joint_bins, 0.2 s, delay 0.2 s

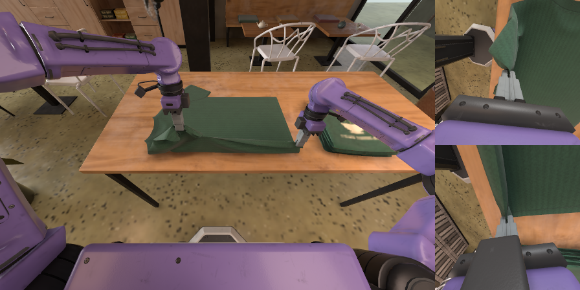R joints 97 65 85 98 -37 -124 -13, 476 -336 66, -19 0 -98, 98 0 -19, 3. L joints 145 17 36 93 0 -93 -27, 477 133 163, -19 0 -98, 98 0 -19, 3. Torso joints 635. Base. Head 0 54. Camera 123 0 541, 58 0 -81, 0 -100 0

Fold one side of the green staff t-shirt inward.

129 126 127 127 129 126 130 0 128 128 128 128 128 128 128 0 128 128 128 128 128 128
